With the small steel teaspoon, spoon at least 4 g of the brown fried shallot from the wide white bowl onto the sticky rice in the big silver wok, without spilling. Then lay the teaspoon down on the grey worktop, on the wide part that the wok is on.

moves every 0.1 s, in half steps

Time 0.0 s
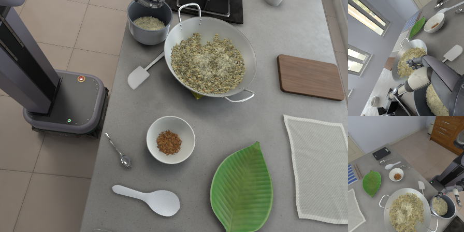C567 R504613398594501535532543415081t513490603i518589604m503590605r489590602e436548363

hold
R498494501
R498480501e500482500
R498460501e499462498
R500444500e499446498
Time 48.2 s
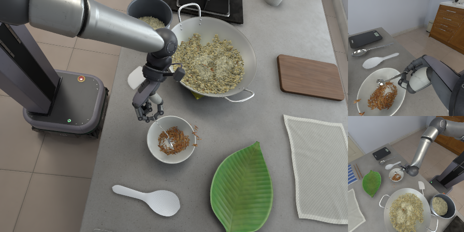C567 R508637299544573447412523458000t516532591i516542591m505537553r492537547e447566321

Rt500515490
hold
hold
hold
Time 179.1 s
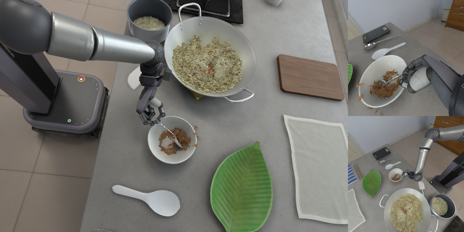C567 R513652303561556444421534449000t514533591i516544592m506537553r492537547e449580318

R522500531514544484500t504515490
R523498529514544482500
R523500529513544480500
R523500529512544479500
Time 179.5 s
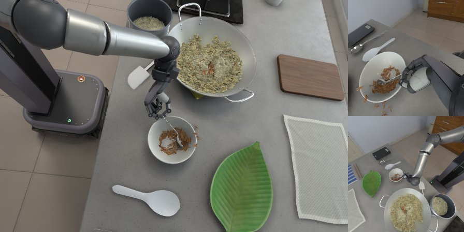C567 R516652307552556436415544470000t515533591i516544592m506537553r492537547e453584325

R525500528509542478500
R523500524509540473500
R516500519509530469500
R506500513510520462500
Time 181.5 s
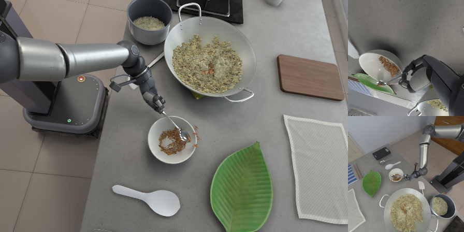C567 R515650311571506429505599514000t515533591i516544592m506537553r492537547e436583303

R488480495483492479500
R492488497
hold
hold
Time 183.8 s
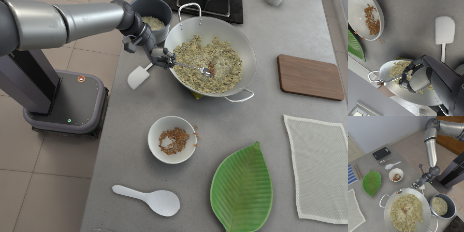C567 R523633346597509477491600501000t515533591i516544592m506537553r492537547e441570310

R523488556467476561500
R524488549463476561500
R521488539459474558500
R518488523457470552500
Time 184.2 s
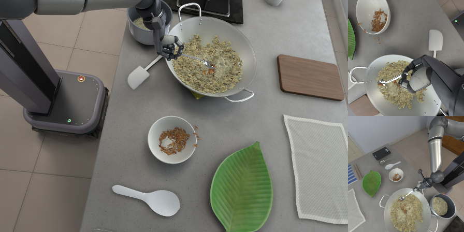C567 R527632353592536485461590479000t515533591i516544592m506537553r492537547e447563323

R515490508452466548500
R513490500449464545500
R514490497446462544500
R518492500445462542500
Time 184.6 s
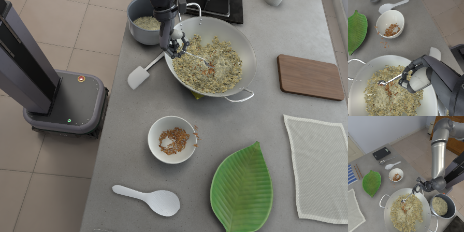C567 R529631354582556489447567448000t515533591i516544592m506537553r492537547e452563333

R520492504447462542500
R521494506449464541500
R520492508450466540500
R517490507460472533500
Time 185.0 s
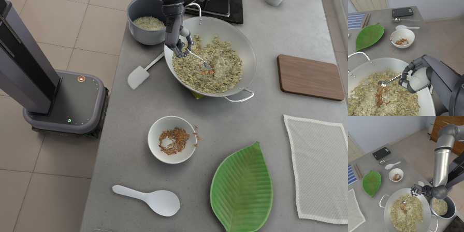C567 R532631354570570486449536422000t515533591i516544592m506537553r492537547e456566344

R512486505472480525500
R503476492484490517500
R491466478491502509500
R474446451496516502500
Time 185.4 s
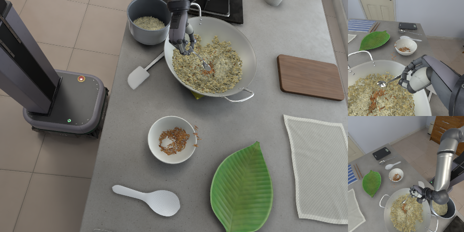C567 R534628353562576482452519414000t515533591i516544592m506537553r492537547e456567348

R458434427497530495500
R444438405500538491500
R439456389499542489500
R437480380497542490500
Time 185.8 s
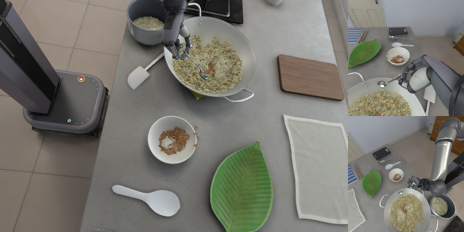C567 R526619339561574471438521424000t515533591i516544592m506537553r492537547e452559339

R437498375496542493500
R439518376495540494500
R444538381495540494500
R450564389495540494500
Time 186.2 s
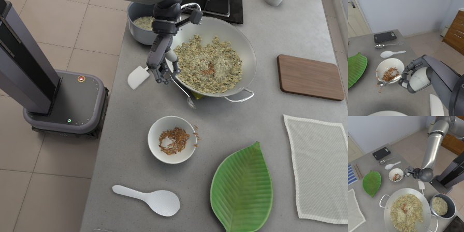C567 R518620321556571458425522438000t515533591i516544592m506537553r492537547e447558327

R454584398496538495500
R462588414496534497500
R468576431496526497500
R479550457498518496500
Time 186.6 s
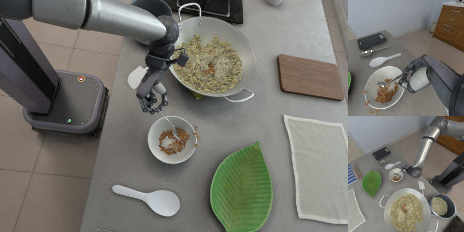C567 R510634303547569445414523455000t515533591i516544592m506537553r492537547e448565322

R488524479
hold
hold
hold
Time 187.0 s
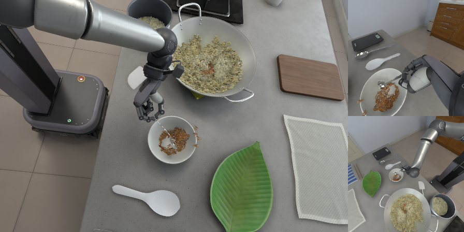C567 R509637300546568443412524459000t515533591i516544592m506537553r492537547e448567321

hold
R491508500494488501500
R484520499487478502500
R478532495481468503500
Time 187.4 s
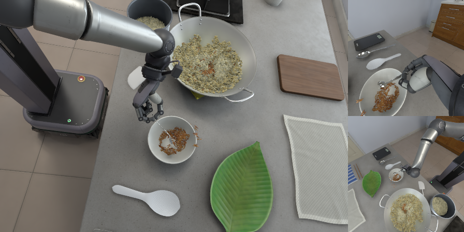C567 R508639299548567443414522454000t515533591i516544592m506537553r492537547e447567320

R475538494478462504500
R473542491478460504500
R475542490478460504500
R480540492485470501500
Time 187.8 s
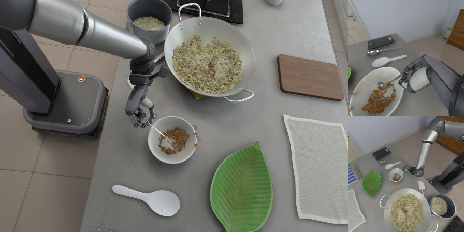C567 R505645298558561447426514435000t515533591i516544592m506537553r492537547e446567319

R487538495
R501532506501496497500
R513526518508502494500
R525516532513504489500
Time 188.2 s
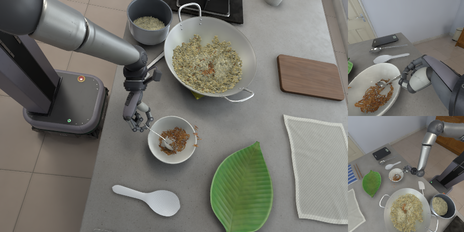C567 R504650297562559449431512429000t515533591i516544592m506537553r492537547e447570319

R528508540515506486500
R526502540521512483500
R523498538524518481500
R520496532527524478500
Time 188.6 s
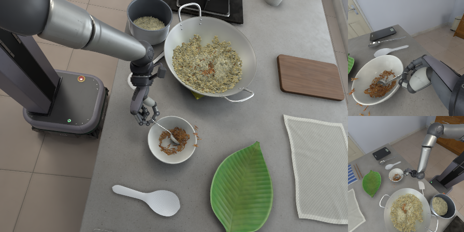C567 R509652304565559452428526436000t515533591i516544592m506537553r492537547e449571321

R515496526529526477500
R512496521531526476500
R509496518532526475500
R508496516532524473500
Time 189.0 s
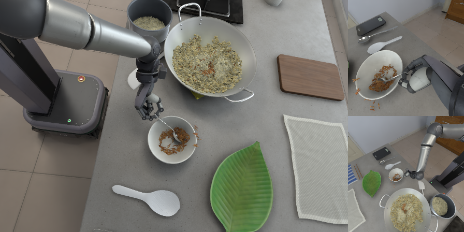C567 R511652307565559452425545452000t515533591i516544592m506537553r492537547e448572319

R506498513530520470500
R501500506529514468500
R496502502530508465500
R493502499530504465500
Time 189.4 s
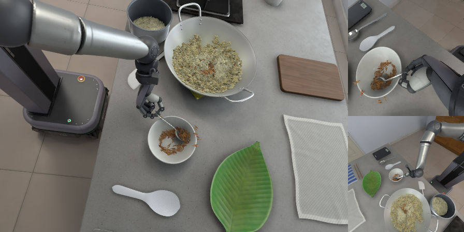C567 R512652309571555456430565469000t515533591i516544592m506537553r492537547e444571313

R491504500530502465500t502515491i503485488
R494502501532504466500
R494502501533506468500
R496502502534508470500
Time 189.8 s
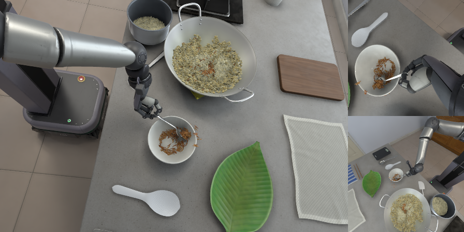C567 R511653309579549462442579481000t515533591i516544592m506537553r492537547e437571305

R496500502533510468500
R494500501532510466500e449522456
R491498500532510464500
R488496499528510462500
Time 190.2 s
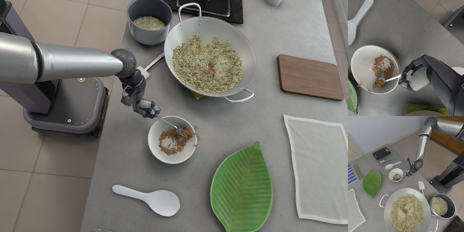C567 R511653309586539466459591502000t515533591i516544592m506537553r492537547e429574298

R488496497523508460500
R488496497517508458500
R488494497512506456500
R488492497507506454500
